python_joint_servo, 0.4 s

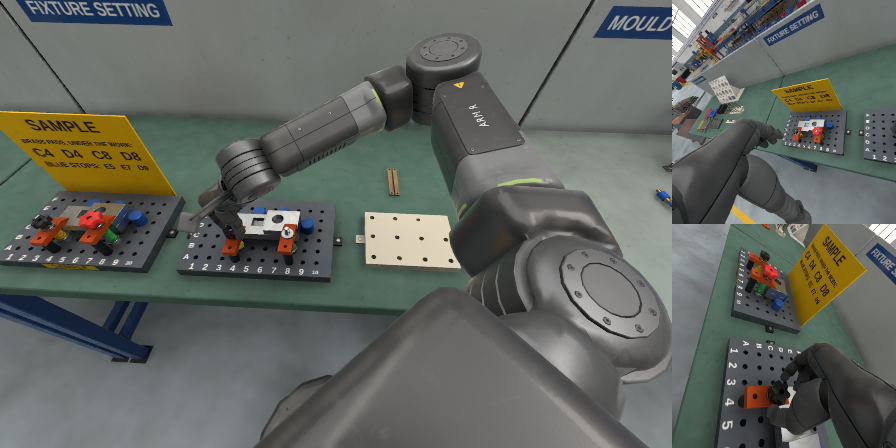R joints 98 39 -108 117 52 -59 73, 458 -86 97, 0 0 -100, 95 32 0, 23, tips 15 21 125, 15 74 126, 7 44 74, -10 40 66, -21 39 59. L joints 120 42 -73 103 87 -103 61, 429 165 429, 0 0 -100, -100 0 0, 96, tips 15 12 123, 21 -106 124, 4 -106 125, -13 -107 122, -28 -104 102. Torso joints 341. Base. Head -38 51. Camera 57 -47 546, 48 -39 -79, -62 -79 1
right.servo_j([1.708, 0.684, -1.886, 2.045, 0.910, -1.037, 1.275])
right.gripper.move(0.023)
right.move_thumb(0.015, 0.021, 0.125)
right.move_index(0.015, 0.074, 0.126)
right.move_middle(0.007, 0.044, 0.074)
right.move_ring(-0.010, 0.040, 0.066)
right.move_little(-0.021, 0.039, 0.059)
left.servo_j([2.102, 0.730, -1.277, 1.806, 1.527, -1.798, 1.058])
left.gripper.move(0.096)
left.move_thumb(0.015, 0.012, 0.123)
left.move_index(0.021, -0.106, 0.124)
left.move_middle(0.004, -0.106, 0.125)
left.move_ring(-0.013, -0.107, 0.122)
left.move_little(-0.028, -0.104, 0.102)
torso.move(0.341)
base.move(0.000, 0.000, 0.000)
head.move(-0.666, 0.894)

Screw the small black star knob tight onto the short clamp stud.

right.servo_j([1.718, 0.708, -1.898, 2.034, 0.950, -0.957, 1.153])
right.gripper.move(0.014)
right.move_thumb(0.015, 0.027, 0.125)
right.move_index(0.015, 0.067, 0.126)
right.move_ring(-0.010, 0.040, 0.065)
left.servo_j([2.104, 0.729, -1.278, 1.806, 1.528, -1.798, 1.059])
